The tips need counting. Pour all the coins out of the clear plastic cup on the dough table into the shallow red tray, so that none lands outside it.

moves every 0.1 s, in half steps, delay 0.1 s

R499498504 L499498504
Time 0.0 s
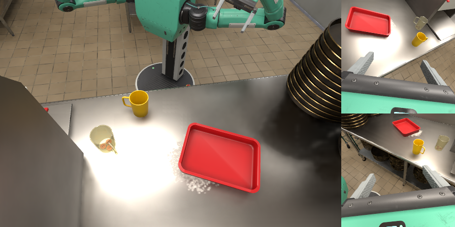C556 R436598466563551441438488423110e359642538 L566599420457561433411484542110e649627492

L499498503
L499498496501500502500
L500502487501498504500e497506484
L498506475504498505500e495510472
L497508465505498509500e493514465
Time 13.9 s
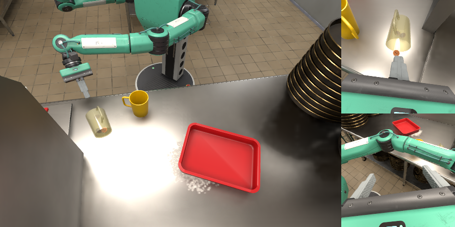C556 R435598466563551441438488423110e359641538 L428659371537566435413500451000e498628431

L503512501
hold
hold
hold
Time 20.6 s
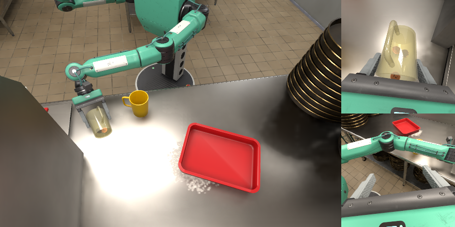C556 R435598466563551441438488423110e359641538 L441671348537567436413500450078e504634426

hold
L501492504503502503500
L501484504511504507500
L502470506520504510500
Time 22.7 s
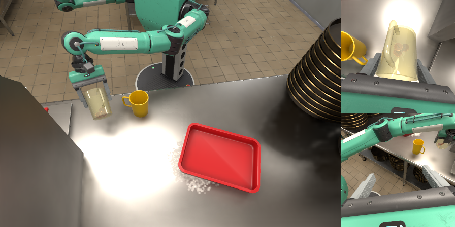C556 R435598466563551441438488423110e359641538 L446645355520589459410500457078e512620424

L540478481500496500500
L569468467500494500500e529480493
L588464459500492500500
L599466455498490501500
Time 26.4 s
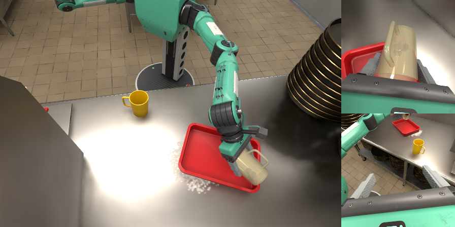C556 R436598466563551441438488423110e359642538 L578654302548576457434500425078e570628415

hold
L498506507491500490500
L496516508481500481500
L499520509477500474500
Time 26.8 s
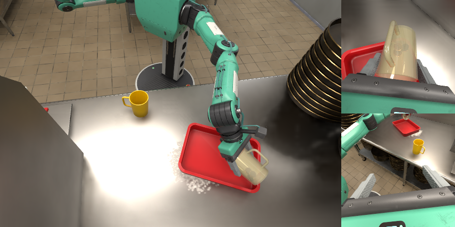C556 R435598466563551441438488423110e359642538 L578654302550574456434500425078e572628416

L494514508476500472500
L490508509476500472500
L490502509477500474500
L493498511478500478500
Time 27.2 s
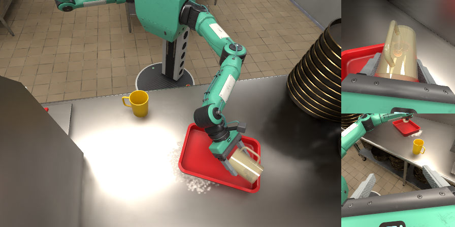C556 R436598466563551441438488423110e359642538 L577658303563555445434500425078e582633418

L495496510481500479500
L494492508483500480500e501504502
L492490509484500482500e495502497
L492488509484500484500e496500499
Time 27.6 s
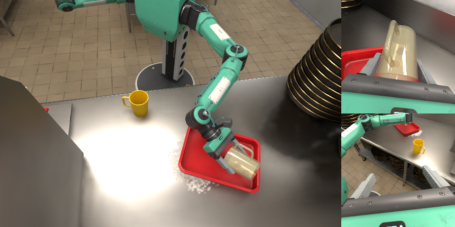C556 R436598466563551441438488423110e359642538 L576658304570536438434500425078e585635418

L494488508486500483500
L496488508486500483500
L496490508487500485500
hold
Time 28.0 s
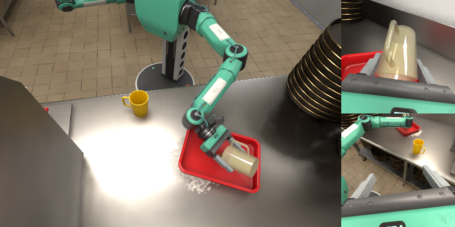C556 R436598466563551441438488423110e359642538 L574656305573519435434500425078e585635418

L497494505497500497500
hold
L499496503
L501494502
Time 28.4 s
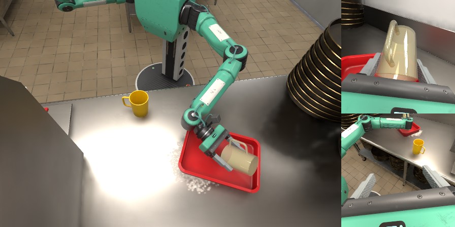C556 R436598466563551441438488423110e359642538 L574656306574515434434500425078e585635418

L497480503504502505500
L493460504506504511500
L485440507506506519500
L475430508506504525500
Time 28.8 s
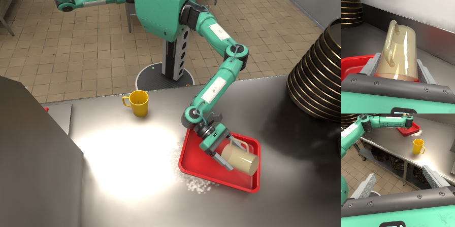C556 R436598466563551441438488423110e359642538 L573651306572521434432499426078e586633419

L465430509503502528500
L458436512501502529500
L456444512498500528500
L458450512491494532500
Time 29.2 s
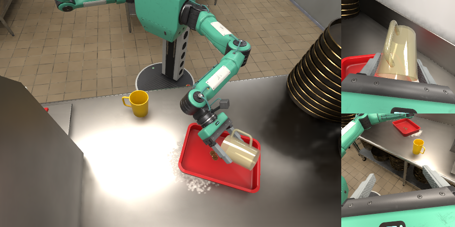C556 R435598466563551441438488423110e359642538 L566638307564537433432486428078e584627419

L471468509469480548500e474488492
L489486506445464564500
L501496502435456571500
L501498502432454575500
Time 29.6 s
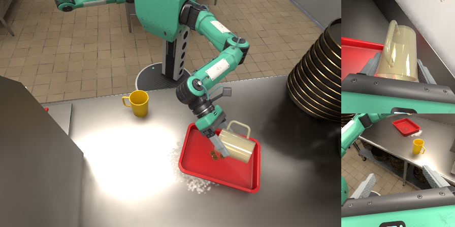C556 R436598466563551441438488423110e359642538 L561633308561542433458445428078e582628418

L499498504432452575500
L499496504432452575500e490516495
L499496503432454575500
L493496504435456573500
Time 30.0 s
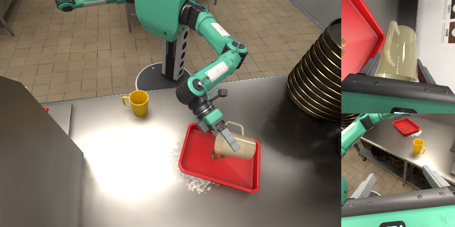C556 R436598466563551441438488423110e359641538 L561633308561542433519410461078e581631417

L457498510456470558500
L414500515476488543500
L388500519486498536500e450498489
L387500520489498537500
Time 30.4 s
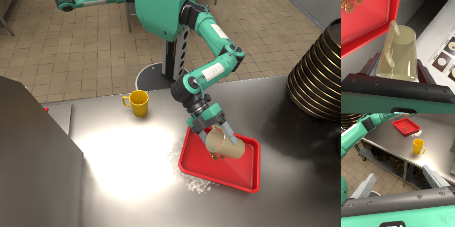C556 R436598466563551441438488423110e359642538 L553633309557546432556417491078e577634416

L388498519491496537500
L390500519492496534500
L389500521494496533500
L391500520495494535500
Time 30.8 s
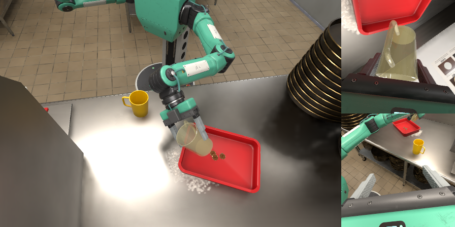C556 R436598466563551441438488423110e359642538 L526634313545555430577436499078e562634414

L389500521496494535500e425492497
L391500520498492534500
L389498521498492534500
L389502521500492534500
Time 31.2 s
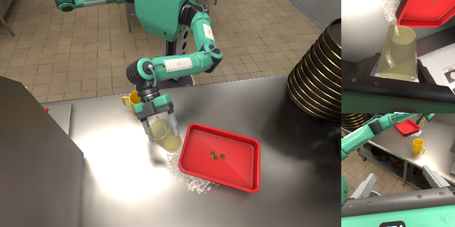C556 R436598466563551441438488423110e359641538 L503635316533564430591458505078e547632413

L391508520500492532500
L391514520502490531500
L394524522503490530500
L398536522505488530500
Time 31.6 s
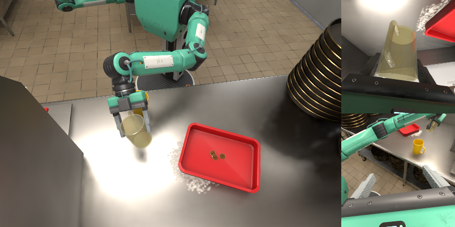C556 R435598466563551441438488423110e359641538 L480637320523571433597479511078e529632416

L413554522505488530500
L426570520505488528500e449526512
L446574515504492518500e465528509
L462566512502496508500
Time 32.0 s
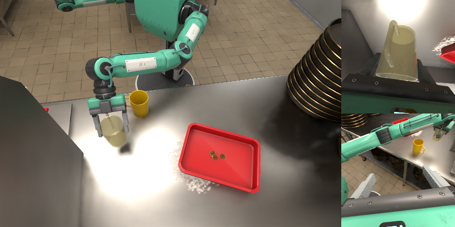C556 R435598466563551441438488423110e359641538 L464648323514576437598497519078e521635418

L478554509501500504500
L490544507
L501530504
L503518503
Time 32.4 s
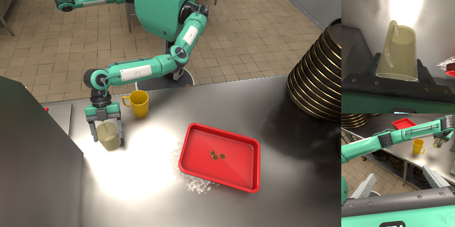C556 R435598466563551441438488423110e359641538 L458661325512578438598500520078e519642419

L501506504
hold
hold
hold
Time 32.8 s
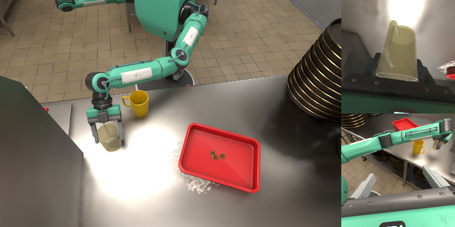C556 R435598466563551441438488423110e359641538 L458663325512577438598500520078e519643418

hold
hold
L504500501
L506502500
hold
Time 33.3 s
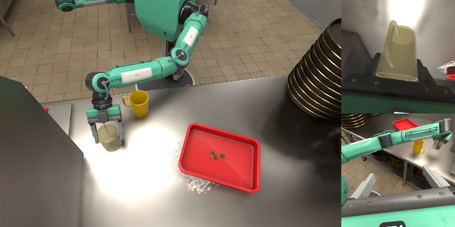C556 R435598466563551441438488423110e359641538 L458663325512577438598501520078e519643418

hold
L503502501500498500532
hold
hold
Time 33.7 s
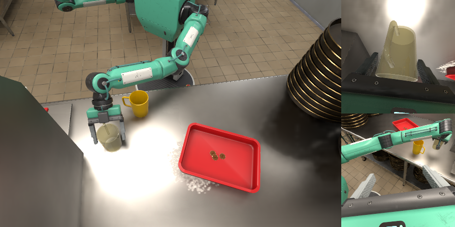C556 R435598466563551441438488423110e359642538 L458663325513578438598500521110e519643418

hold
hold
L500482515
L497464528
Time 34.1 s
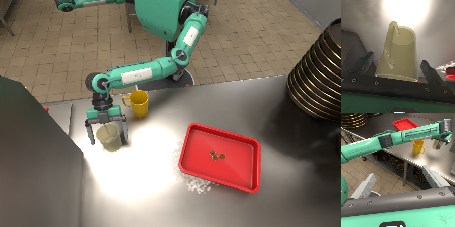C556 R435598466563551441438488423110e359641538 L458662325513578438598500521110e520643418

L493440544
L493424555
L491412557
L491410556e491458505
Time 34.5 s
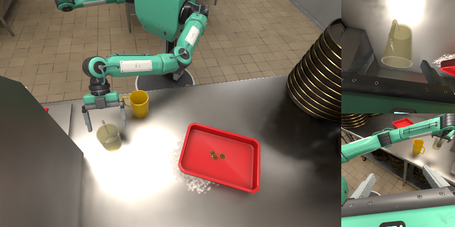C556 R435598466563551441438488423110e359641538 L456648335513577438598501521110e522639418

L491420545e490456507
L495432535
L498460520
L501482508
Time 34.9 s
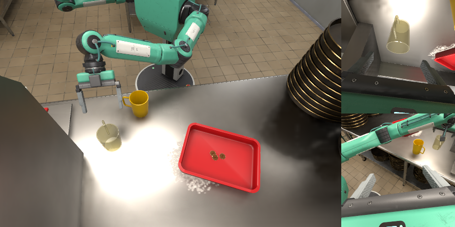C556 R435598466563551441438488423110e359641538 L455635342513577438598501520110e521632419

hold
hold
hold
hold
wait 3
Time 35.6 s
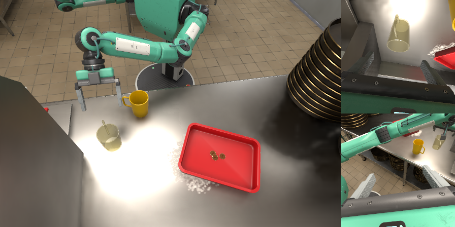C556 R435598466563551441438488423110e359641538 L455634342513578438598500521110e520631419

hold
hold
hold
hold
hold
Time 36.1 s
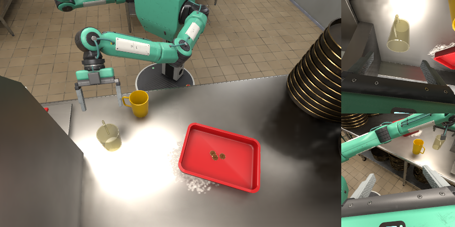C556 R435598466563551441438488423110e359641538 L455634342513578438598500521110e521631419

hold
hold
hold
hold
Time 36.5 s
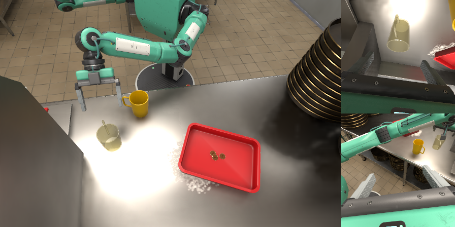C556 R435598466563551441438488423110e359641538 L455634342513578438598500521110e521631419

done
